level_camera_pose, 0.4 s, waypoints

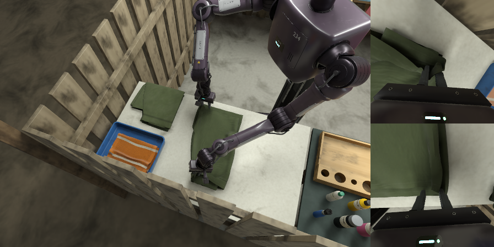R 15 1178 717, 5 100 -2, -93 5 36, 34. L -51 1177 305, -26 96 -9, -97 -26 0, 15. Base. Camera 1211, -8 89 45, 100 9 0
R504795429505600498407505536034 L487794326474596491403474500015 B500500500

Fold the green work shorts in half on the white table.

R501794430505600498407505536044 L487792324474596491403474500015
